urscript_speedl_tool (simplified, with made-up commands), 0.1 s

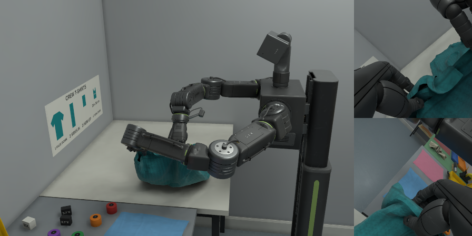R 4 564 1161, 1 100 5, -19 5 -98, 1, tips 15 36 102, 19 51 105, 4 49 105, -11 46 103, -23 47 91. L -139 564 1182, 0 93 36, 0 36 -93, 0, tips 15 -34 104, 19 -46 107, 2 -40 105, -11 -39 102, -23 -40 91. Base. Camera 775, -1 34 94, 100 3 0

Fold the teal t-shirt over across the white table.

right: speedl(in_tool([0.000, -0.121, -0.030, 0.00, 0.00, 0.00]), a=5)
right: rq_move(255)
right: set_thumb([0.000, 0.000, 0.000])
right: set_index([0.000, 0.000, 0.000])
right: set_middle([0.000, 0.000, 0.000])
right: set_ring([0.000, 0.000, 0.000])
right: set_little([0.000, 0.000, 0.000])
left: speedl(in_tool([0.023, -0.126, 0.006, -0.13, -0.02, -0.07]), a=5)
left: rq_move(254)
left: set_thumb([0.000, 0.000, 0.000])
left: set_index([0.000, 0.000, 0.000])
left: set_middle([0.000, 0.000, 0.000])
left: set_ring([0.000, 0.000, 0.000])
left: set_little([0.000, 0.000, 0.000])
set_base([0.000, 0.000, 0.00])
